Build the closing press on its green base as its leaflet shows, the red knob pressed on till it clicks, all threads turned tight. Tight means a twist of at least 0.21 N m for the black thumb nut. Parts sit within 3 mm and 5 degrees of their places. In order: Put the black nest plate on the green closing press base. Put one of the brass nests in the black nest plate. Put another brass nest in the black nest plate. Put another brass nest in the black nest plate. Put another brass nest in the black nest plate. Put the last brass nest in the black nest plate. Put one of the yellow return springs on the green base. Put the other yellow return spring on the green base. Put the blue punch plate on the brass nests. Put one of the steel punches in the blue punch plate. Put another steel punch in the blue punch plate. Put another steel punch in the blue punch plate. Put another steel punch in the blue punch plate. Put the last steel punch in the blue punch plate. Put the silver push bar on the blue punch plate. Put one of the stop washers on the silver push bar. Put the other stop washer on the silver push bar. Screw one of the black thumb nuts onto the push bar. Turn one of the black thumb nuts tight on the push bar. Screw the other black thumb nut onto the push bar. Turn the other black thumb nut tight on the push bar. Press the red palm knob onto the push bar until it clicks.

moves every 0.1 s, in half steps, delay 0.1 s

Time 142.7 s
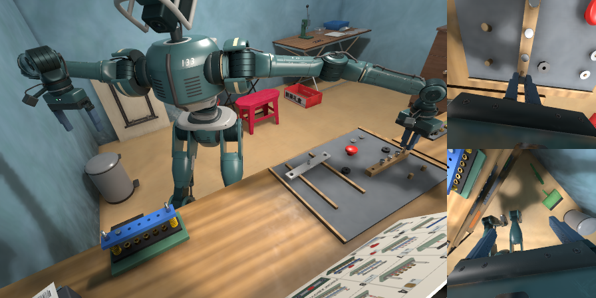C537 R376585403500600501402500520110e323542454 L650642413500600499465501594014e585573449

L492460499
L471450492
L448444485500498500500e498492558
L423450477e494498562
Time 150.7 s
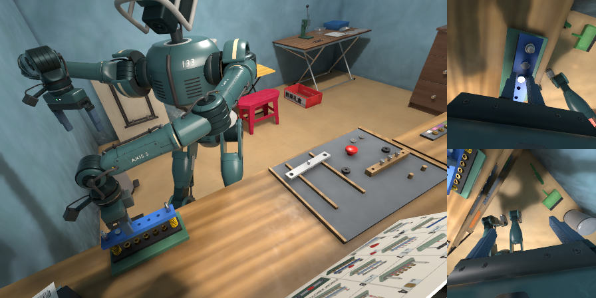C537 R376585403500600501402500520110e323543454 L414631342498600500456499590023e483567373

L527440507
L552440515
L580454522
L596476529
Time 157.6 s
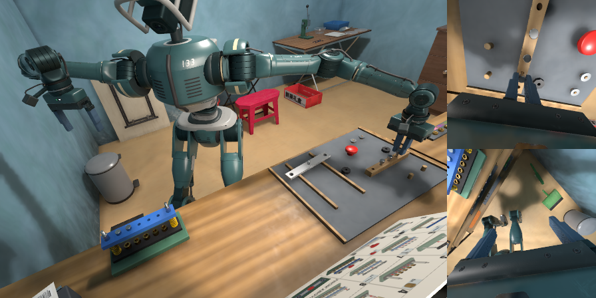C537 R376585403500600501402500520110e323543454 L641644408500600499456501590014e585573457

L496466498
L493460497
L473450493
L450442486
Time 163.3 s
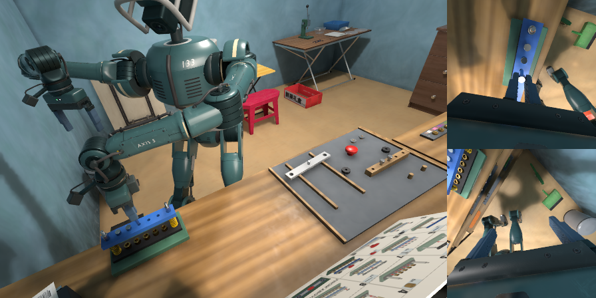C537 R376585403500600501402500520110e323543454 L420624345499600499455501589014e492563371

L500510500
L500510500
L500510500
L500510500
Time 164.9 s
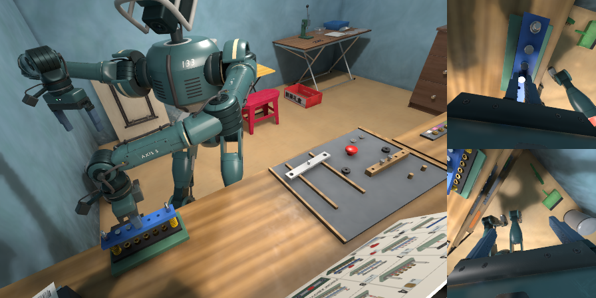C537 R376585403500600501402500520110e323543454 L420633345500600498455501589020e491568371

hold
hold
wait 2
L500480500
L506458502500500500503
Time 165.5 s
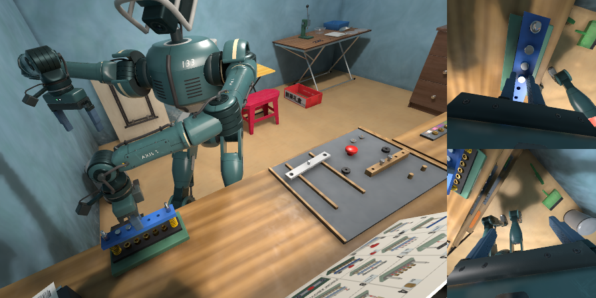C537 R376585403500600501402500520110e323543454 L420632345500600499455501589024e491567371

Re500500500 L529440508e538460492
L557440515e565456490
L584454522
L602478530502500501500
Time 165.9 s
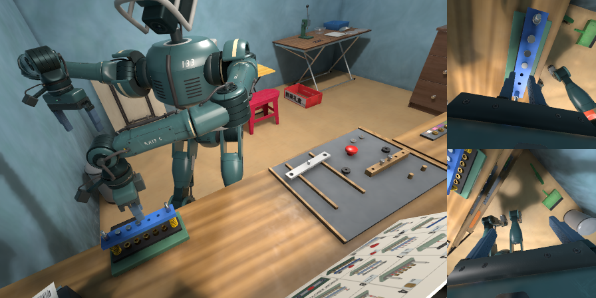C537 R375585403500600501402500520110e323543454 L431620348500600498455502590027e504559369

L611496531
L611506531
L612508532e610494522
L612510532
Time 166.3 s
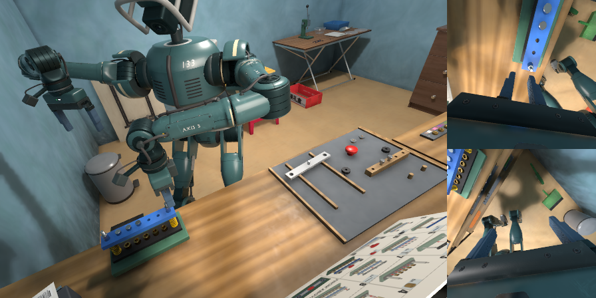C537 R376585403500600501402500520110e323543454 L454620354499600498455502590027e528559372

L611508531
L614510532
L612510533
L610510533
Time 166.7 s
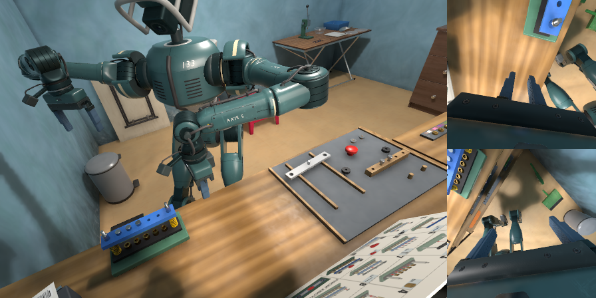C537 R376585403500600501402500520110e323543454 L475621360499600498455502589027e551560382

L609510530
L612510532503500499500e590502585
L611508531
L611508531
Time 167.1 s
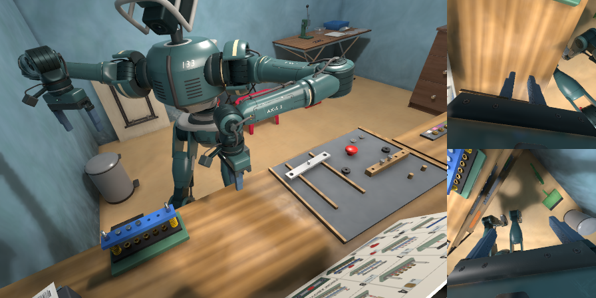C537 R376585403500600501402500520110e323543454 L499623367499600498455501590027e570562400

L610510533
L610508533
L611508531
L611508531
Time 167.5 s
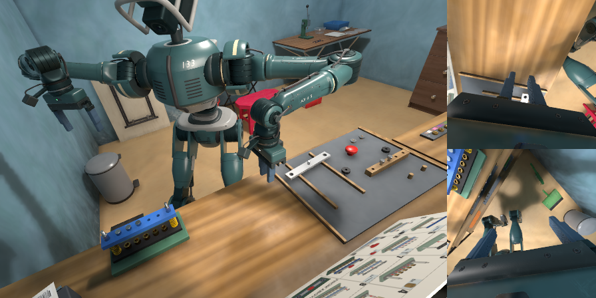C537 R376585403500600501402500520110e323543454 L525625374499600498455501590027e582565424

L609508530
L609508530
L609508530
L609508530500502500500
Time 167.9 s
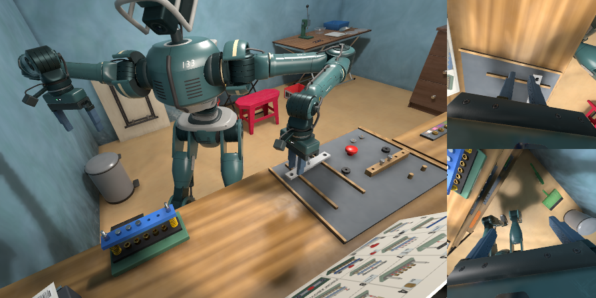C537 R376585403500600501402500520110e323543454 L546627380500600498455501589027e586567447

L611510531e493508579
L611510531e491508568
L609510530e490504554
L608508532e490508546
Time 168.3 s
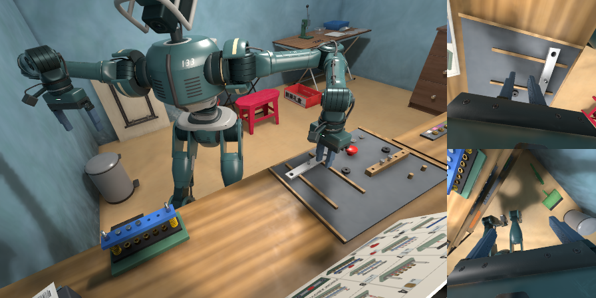C537 R376585403500600501402500520110e323543454 L572629387499600498456501590027e584568462

L609506530501500498500
L609508530
L611510531
L611508531e498506506
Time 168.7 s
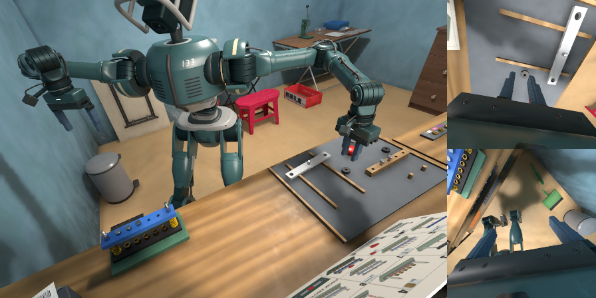C537 R376585403500600501402500520110e323543454 L595631394500600499456501590027e582568468

L609508530e499506502
L605510529e502506490
Re500504500 L601512527
L593516526e509502473
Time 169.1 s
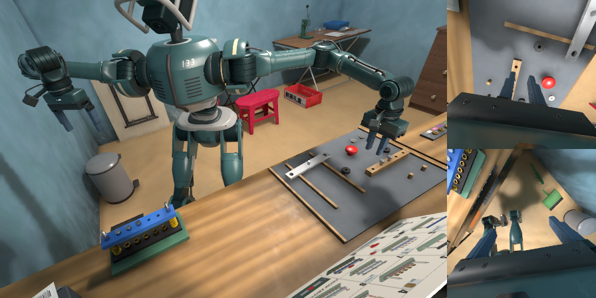C537 R376585403500600501402500520110e323542454 L618633400500600498456501590027e583570467

L576524521
L557526513
L534530508
L516528502
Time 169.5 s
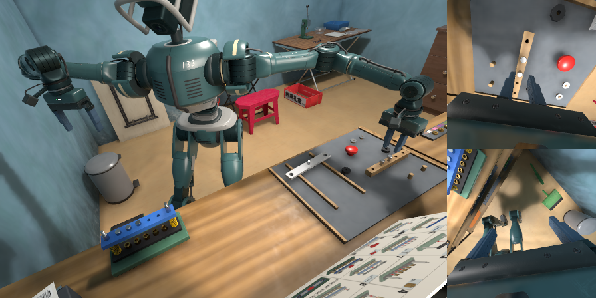C537 R376585403500600501402500520110e323543454 L630637403500600498456501590027e584570462

L504518500
hold
hold
hold
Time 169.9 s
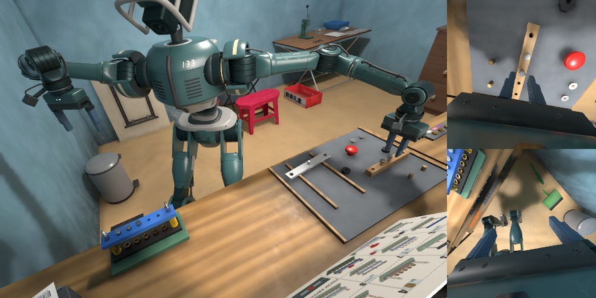C537 R376585403500600501402500520110e323543454 L631641404500600498456502590027e584571461

hold
L499516502
L497530503
L497534501
L498528499
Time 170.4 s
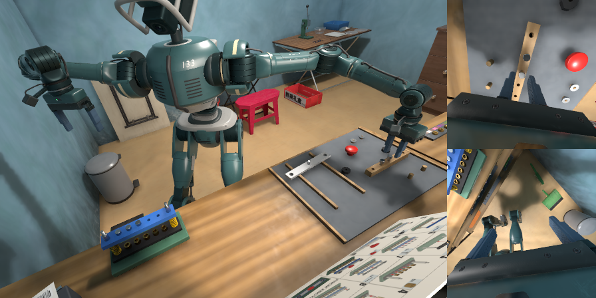C537 R376585403500600501402500520110e323543454 L631645404500600498456501590027e584572461

L498516499
hold
hold
L500500500502500501481
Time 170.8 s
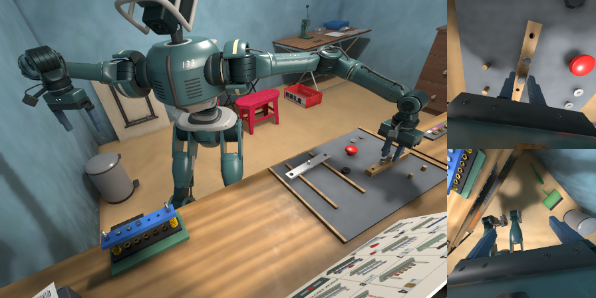C537 R376585403500600501402500520110e323543454 L631648404500600498456502590027e584572460

hold
hold
hold
hold
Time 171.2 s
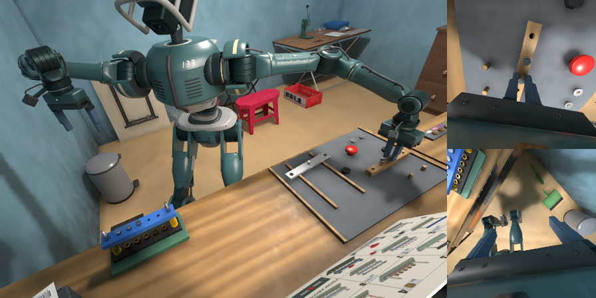C537 R376585403500600501402500520110e323543454 L631648404500600499456501590014e584572460

hold
L500488500
L500478500
L500472500
L500470500
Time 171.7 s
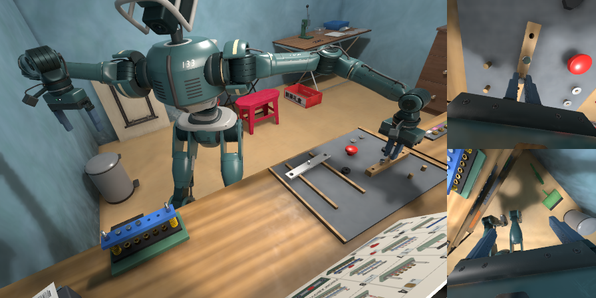C537 R376585403500600501402500520110e323543454 L631644404500600499456501590014e584571461

L498464499
L490458498
L467448491
L442440482e492494529
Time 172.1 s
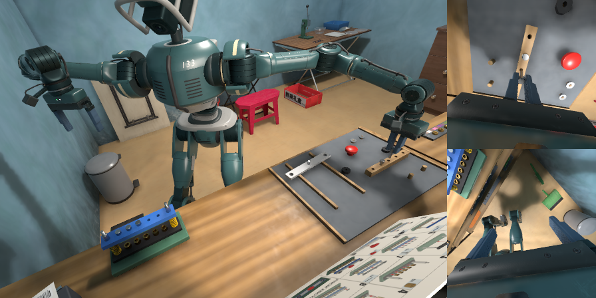C537 R376585403500600501402500520110e323543454 L629636403500600499456501590014e584569464

L419448477
L403464473499500502500
L392478473
L389482469e498500510
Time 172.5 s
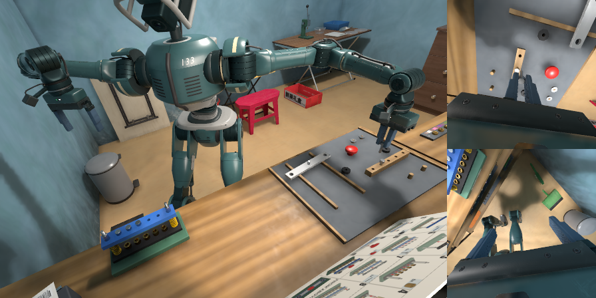C537 R376585403500600501402500520110e323542454 L609626398500600499456501590014e582568469

L388486468e501504498
L388488468e504506486
L388486467
L389488469
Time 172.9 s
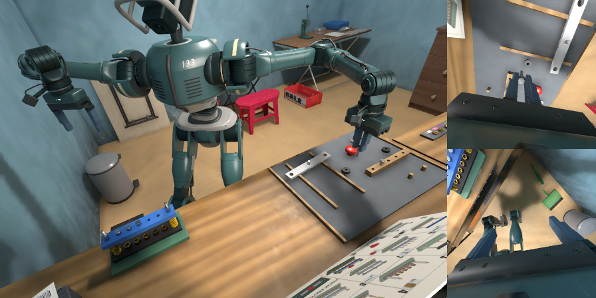C537 R376585403500600501402500520110e323543454 L588623392500600499456501590014e583568467

L389488469
L389488469
L389488469e509504441
L389488469
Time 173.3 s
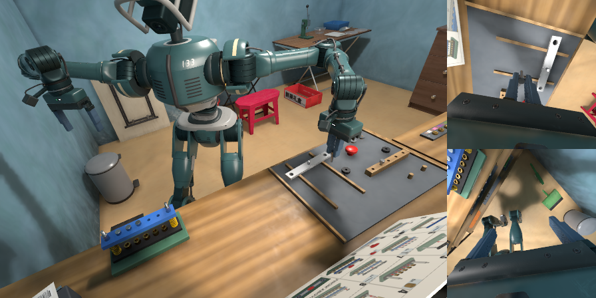C537 R376585403500600501402500520110e323543454 L565621386500600499456501590014e585567457

L391486470
L391486470
L391486470
L389486469
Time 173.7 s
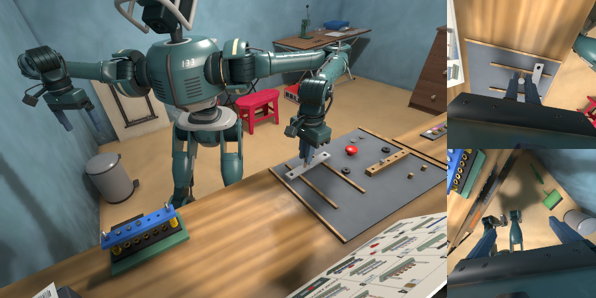C537 R376585403500600501402500520110e323543454 L538617379500600499456501590014e585565438

L389488469
L391488470
L391486470
L389486469
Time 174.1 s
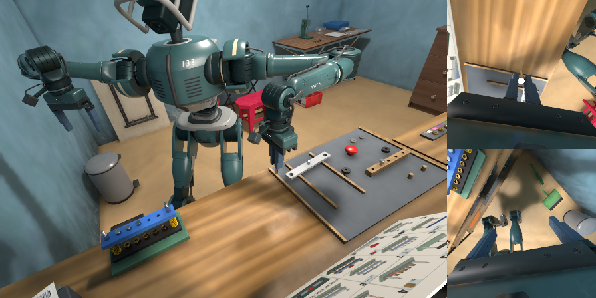C537 R376585403500600501402500520110e323543454 L518615373499600499456500590014e578563414

L391488470e433482394
L391488470e428476403
L389486469e415482406
L389486469500498500500e412484416
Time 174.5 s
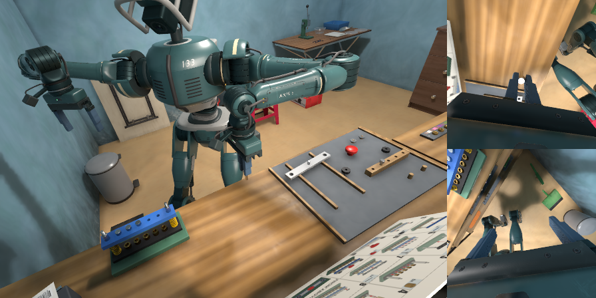C537 R376585403500600501402500520110e323543454 L494612367499600500456500590014e563559392

L393488471
L391486470
L391486470
L391486470
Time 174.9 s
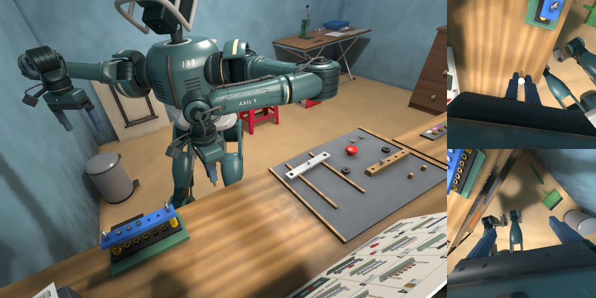C537 R376585403500600501402500520110e323543454 L471609360499600500455499590014e542557377

L394488469
L392490468e397488472
L389494469
L391502470
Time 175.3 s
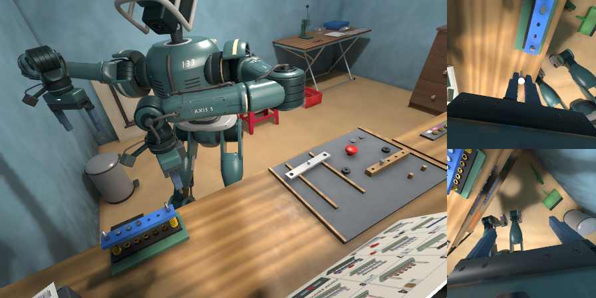C537 R376585403500600501402500520110e323543454 L445607353499600501455499589014e518555370

L405524473
L423542477
L449556483
L474560489
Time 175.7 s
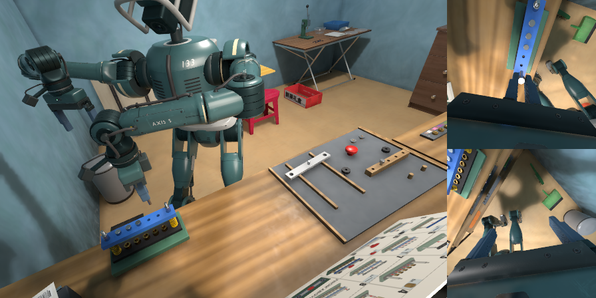C537 R375585403500600501402500520110e323543454 L428614349499600501455499590014e500559369

L492550494
L499536497499500502500e498512499
L501518498
hold
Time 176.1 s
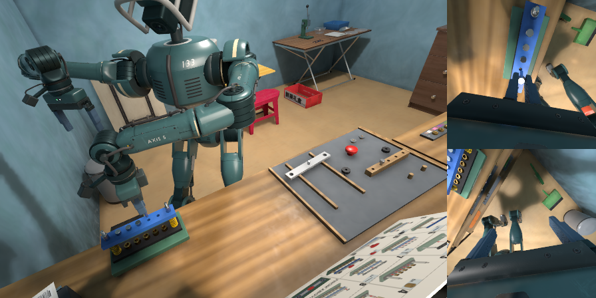C537 R376585403500600501402500520110e323543454 L426622348498600500455499589014e499563369

hold
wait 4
L500502500
L501508498
L501512498
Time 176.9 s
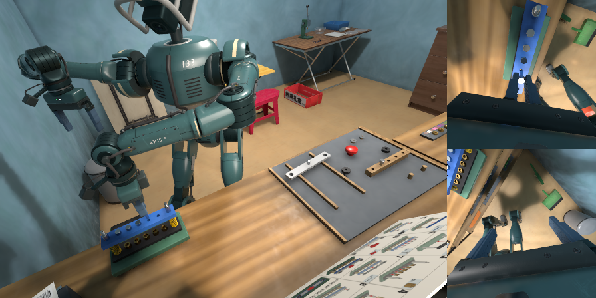C537 R376585403500600501402500520110e323543454 L426623348498600500455499589014e499563369

L501512498
L500510500
L500510500
L500510500
